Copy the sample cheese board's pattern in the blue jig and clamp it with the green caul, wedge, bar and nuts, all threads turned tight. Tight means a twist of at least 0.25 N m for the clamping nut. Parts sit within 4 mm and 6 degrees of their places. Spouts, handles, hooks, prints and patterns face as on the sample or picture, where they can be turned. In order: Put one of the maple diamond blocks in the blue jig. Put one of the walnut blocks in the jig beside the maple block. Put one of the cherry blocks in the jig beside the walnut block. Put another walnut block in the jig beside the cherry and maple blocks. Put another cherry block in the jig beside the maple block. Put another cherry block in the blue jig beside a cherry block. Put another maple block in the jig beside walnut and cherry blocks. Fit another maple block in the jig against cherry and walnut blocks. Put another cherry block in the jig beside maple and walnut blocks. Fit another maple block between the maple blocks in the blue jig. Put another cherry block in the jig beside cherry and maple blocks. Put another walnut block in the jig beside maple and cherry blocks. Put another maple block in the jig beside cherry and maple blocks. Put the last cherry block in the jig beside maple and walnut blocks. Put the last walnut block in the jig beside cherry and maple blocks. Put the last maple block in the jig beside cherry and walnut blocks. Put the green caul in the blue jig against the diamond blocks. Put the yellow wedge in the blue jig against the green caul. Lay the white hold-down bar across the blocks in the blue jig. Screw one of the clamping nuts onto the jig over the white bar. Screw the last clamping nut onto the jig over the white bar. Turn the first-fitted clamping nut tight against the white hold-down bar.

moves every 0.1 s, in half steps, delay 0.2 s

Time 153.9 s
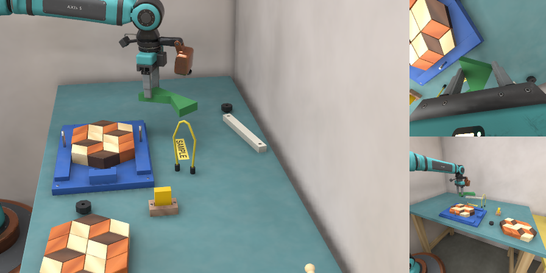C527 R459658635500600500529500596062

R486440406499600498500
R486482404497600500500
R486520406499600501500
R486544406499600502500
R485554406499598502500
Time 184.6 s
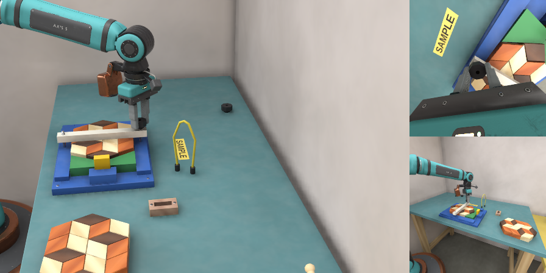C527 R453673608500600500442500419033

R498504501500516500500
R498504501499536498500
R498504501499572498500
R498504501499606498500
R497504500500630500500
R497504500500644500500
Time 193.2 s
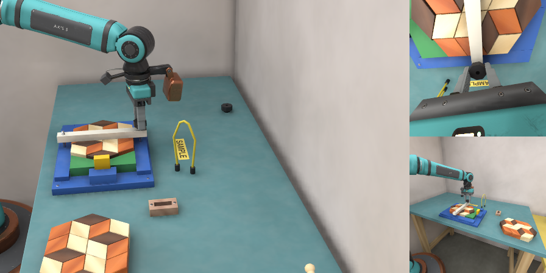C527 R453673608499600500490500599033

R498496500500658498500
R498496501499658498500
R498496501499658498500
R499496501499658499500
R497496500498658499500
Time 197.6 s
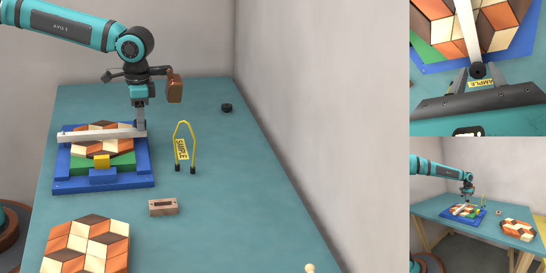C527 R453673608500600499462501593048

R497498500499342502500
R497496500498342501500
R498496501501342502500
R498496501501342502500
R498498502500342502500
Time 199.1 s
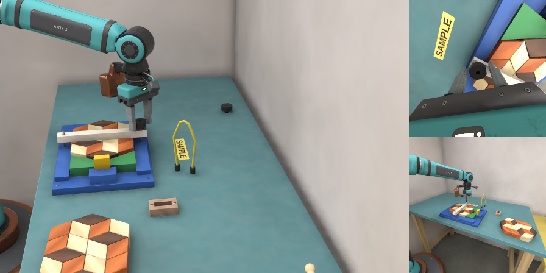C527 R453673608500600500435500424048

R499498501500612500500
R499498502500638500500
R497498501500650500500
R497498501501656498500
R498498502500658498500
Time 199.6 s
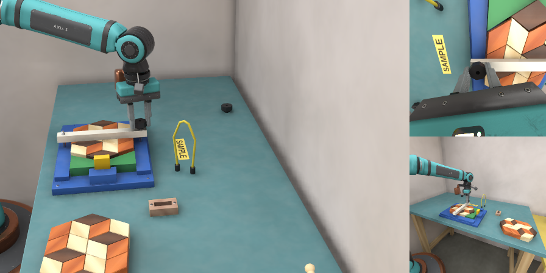C527 R453673608500600500404500472033

R498498502500658498500
R499498502500658498500
R499498503499658498500
R498498501500658497500
R499498502500658497500
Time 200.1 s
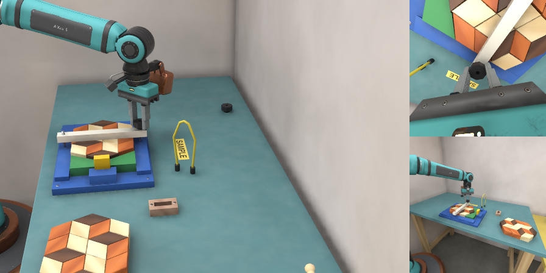C527 R453673608500600499426500568033

R499498502499658497500
R499496502499658497500
R500496502500658498500
R500496500500660498500
R500496500499660498500
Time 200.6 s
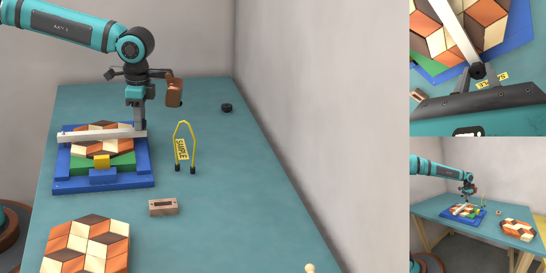C527 R453674608499600500520500598033

R500496500499660498500
R499496501499658499500
R500496500498658499500
R498496499499658497500
R498496500498658498500
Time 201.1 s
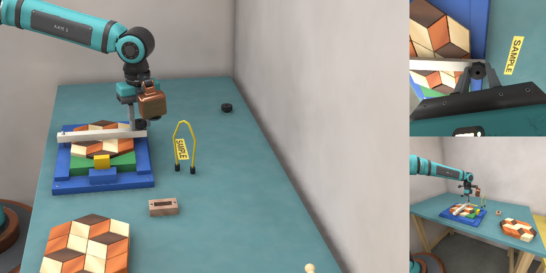C527 R453674608500600500595500532033

R498496500498658498500
R498496500498658498500
R498496501497658499500
R497496499499658498500
R497496500499650499500
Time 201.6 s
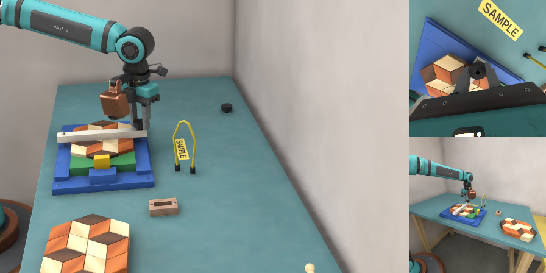C527 R453674608500600500576500435033

R497496501498612499500
R497496501498568499500
hold
hold
hold
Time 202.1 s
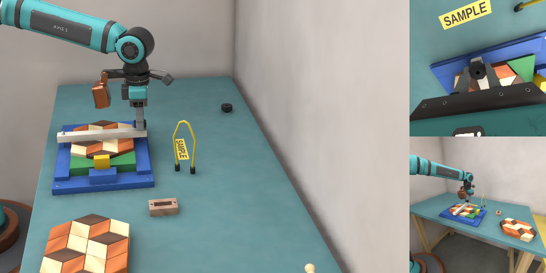C527 R453674608500600500507500400033

hold
R498496500498484500515
R498496500498464500500
R498496500498428500500
R498498500498396500500
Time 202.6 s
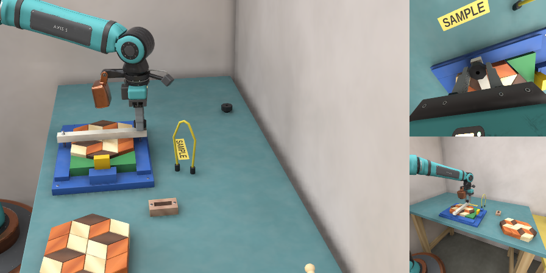C527 R453673608500600500511500401048

R498498502498372500500
R497498501500360500500
R496498503499356502500
R497498500499354502500
R497498500498354501500
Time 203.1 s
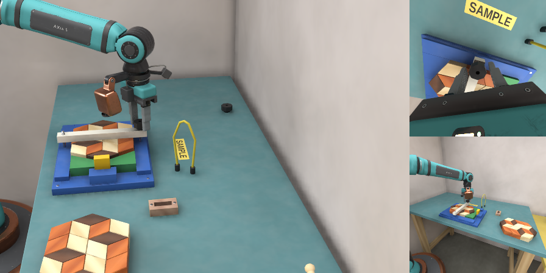C527 R453674608500600500571499429048

R498496501500354500500
R496496501500354500500
R496496500500354500500
R496498502500354500500
R498498501500354500500
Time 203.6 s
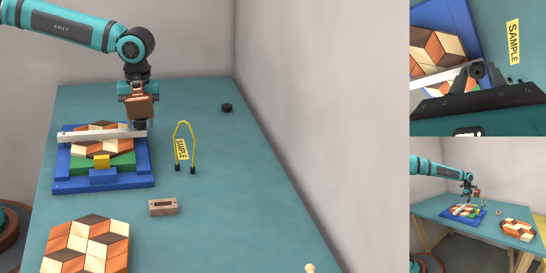C527 R453674608500600500599500517048

R497498501500354500500
R497498500500356500500
R497496500500356500500
R498496501500354500500
R498496501500354500500
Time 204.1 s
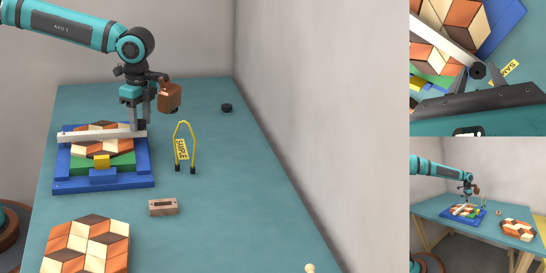C527 R453674608500600499543501590048

R498498500500354500500
R498498500500354500500
R498498500500362500500
R497496501500396500500
hold
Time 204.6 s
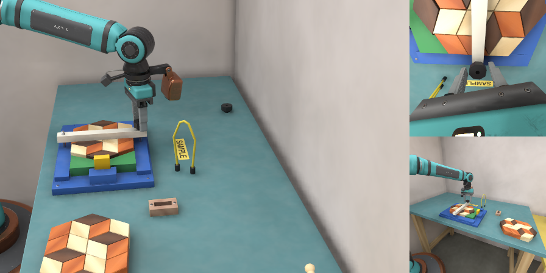C527 R453674608500600499451501587048

hold
R499498501500492500500
hold
hold
R497498500500516500474
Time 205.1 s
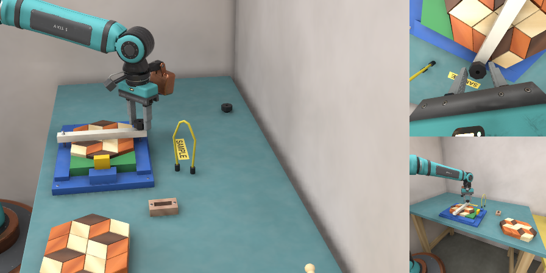C527 R453674608500600499424501564048

R496498501500536500500
R496498501500574500500
R497498500500610500500
R497498500501636499500
R497498501501648498500
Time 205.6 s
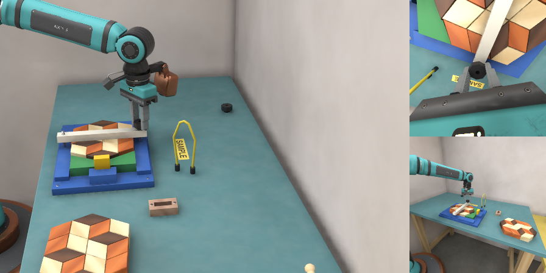C527 R453674608500600499439501579034

R497498501501652498500
R498498502500654498500
R498498502500654498500
R498498500500656498500
R498498501499654498500
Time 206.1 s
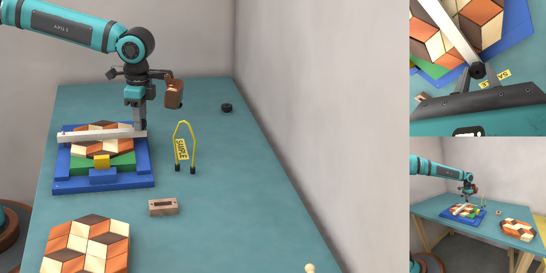C527 R453674608500600500530501596034

R498498501499656498500
R499496501500654497500
R497496501499654497500
R497496501499654497500
R498496502498654498500
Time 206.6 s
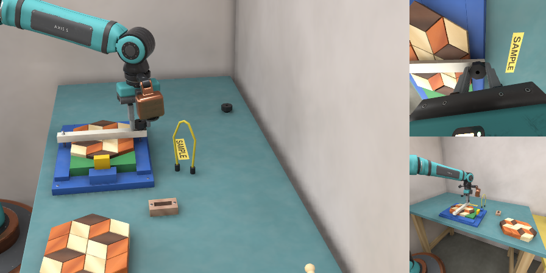C527 R453674608499600500597501525034

R498496502498656498500
R499496502498656499500
R498496501499656498500
R498496501499648498500
R499496502498610499500
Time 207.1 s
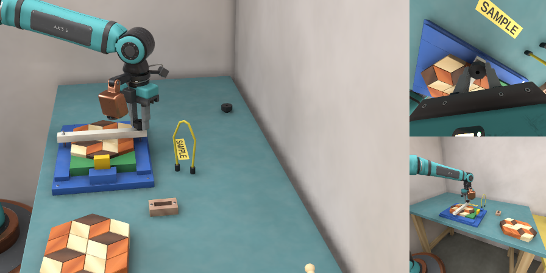C527 R453674608500600500573500431034

hold
hold
hold
hold
hold
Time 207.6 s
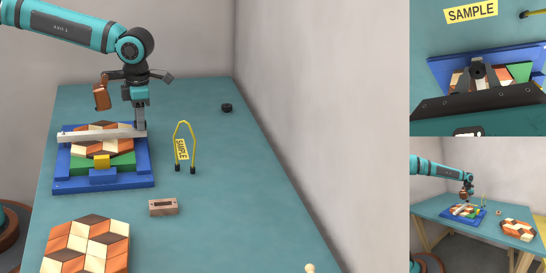C527 R453674608500600500523500403034

R498498502500500500500
hold
hold
hold
R498498502500500500500
hold
hold
hold
R498498502500500500515
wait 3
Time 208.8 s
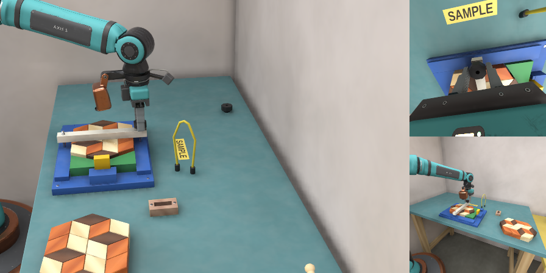C527 R453674608500600500522500402047

hold
R498478500498498500500
R502448502
R521430525498484500500
R551432561498462500500
R580456595498440500500
R603484620500426500504
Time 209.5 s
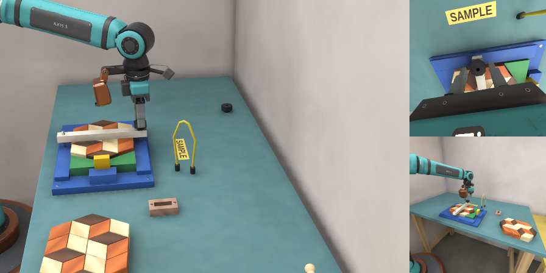C527 R454667609500600500525500403049

R611504629500420500500
R612518633500416500500
R614526633501416498500
R613530633501416498500
R615534634501416499500
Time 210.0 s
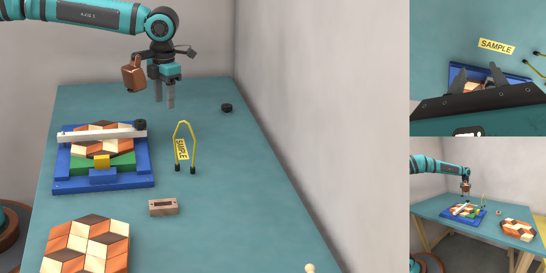C527 R471665628500600499563499422053

R615538633502416499500
R614542634502416499500
R612546633502418499500
R608548628502420499500
R602548620502424500500
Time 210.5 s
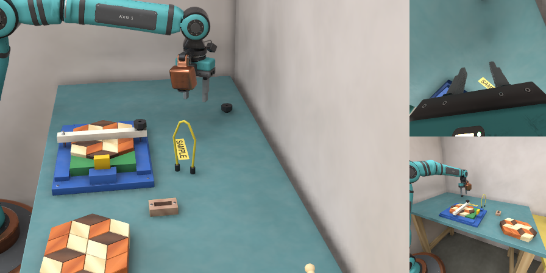C527 R493672653500600499594500467053

R589542604500434500500
R570532583500448498500
R548522558500464498500
R529512536502478498500
R515504519502488498500
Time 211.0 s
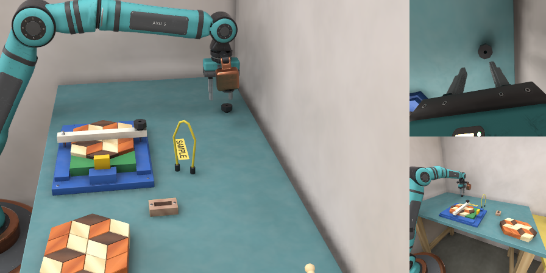C527 R512680675499600499599501514053

R506502510
hold
hold
hold
R498500500
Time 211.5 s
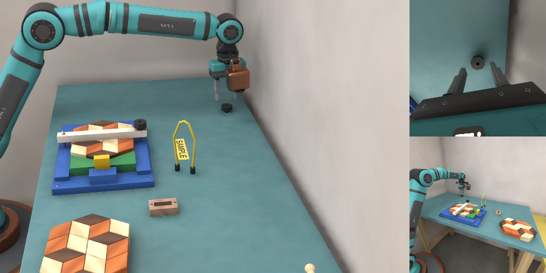C527 R516682679500600500597500524053

R498520500
R498542500498502500500
R498554501
R498552501
R498534501
hold
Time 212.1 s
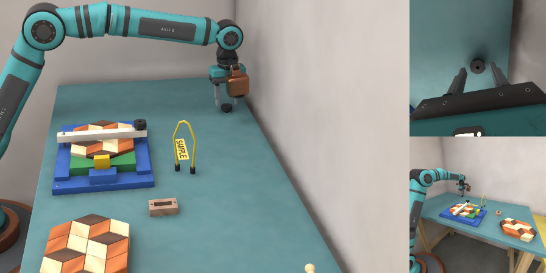C527 R516688679500600499597500524053

hold
R498500501500500500470
hold
hold
hold
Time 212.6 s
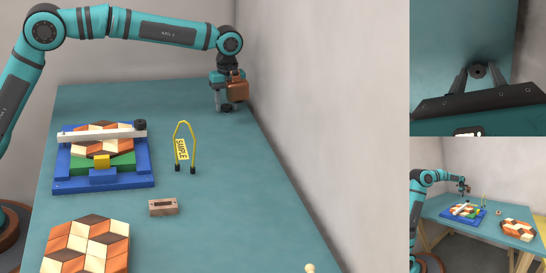C527 R516692679500600499597500523038

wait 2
R485474492500490500500
R468454480500480500500
R431442454500456500500
R397442430500434500500
R371452413500416500500
R358456406500408500500
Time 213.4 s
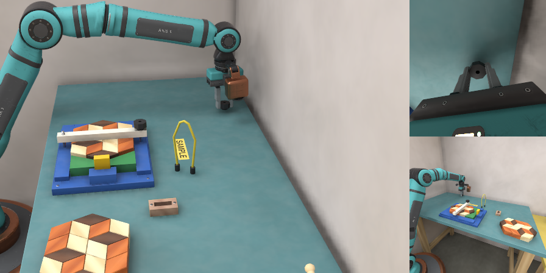C527 R513688677500600499595500532033

R355460403500404500500
R353462402500404500500
R353464402499402501500
R352466401498402501500
R351468401498402501500
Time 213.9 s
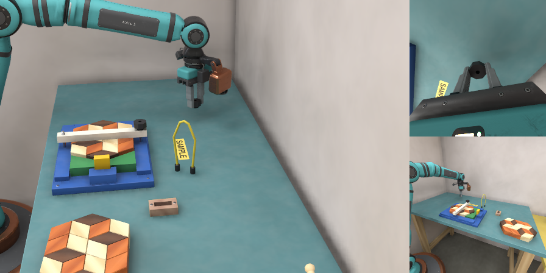C527 R488680660500600500562500578033

R352470402498402501500
R352472402498402501500
R353472402498402500500
R353474402500402500500
R353476401500402500500
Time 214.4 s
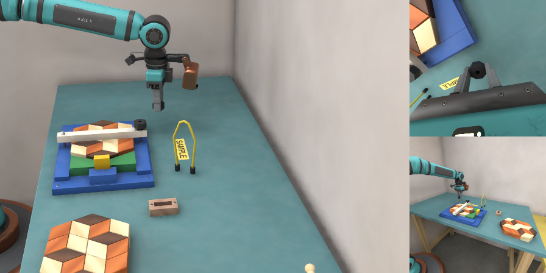C527 R458674639500600500497500600033

R353478400500402502500
R353480401497402501500
R353482402497402501500
R354484402497404500500
R357486404499406501500
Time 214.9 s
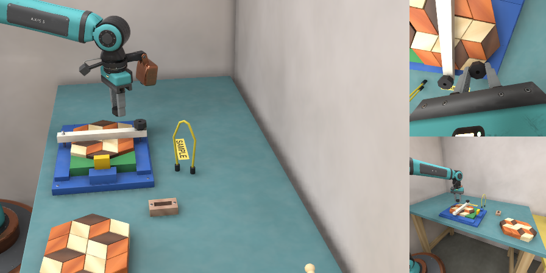C527 R433670622501600500442500582033

R367490411498412501500
R390496426498428501500
R415500442498444501500
R445504463499464503500
R470506477
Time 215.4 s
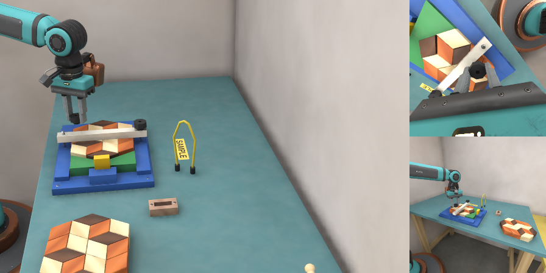C527 R407668605501600500406501535033

R485506489
R493502495500496500500
hold
hold
hold
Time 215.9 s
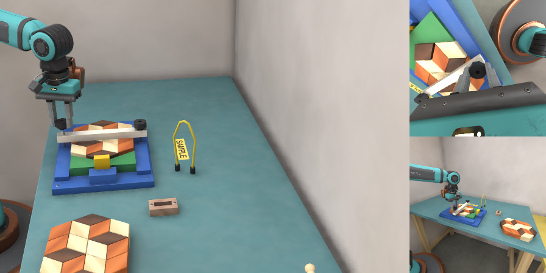C527 R401669600500600500402500520033

hold
R500506500
R500514500
R500520498
R500518498
R498512498
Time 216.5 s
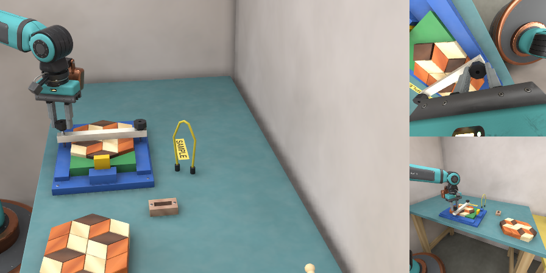C527 R401671600500600500402500519033

R498508500
hold
R498502500498500498500
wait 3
R500504498498516498500
R500504498498536498500
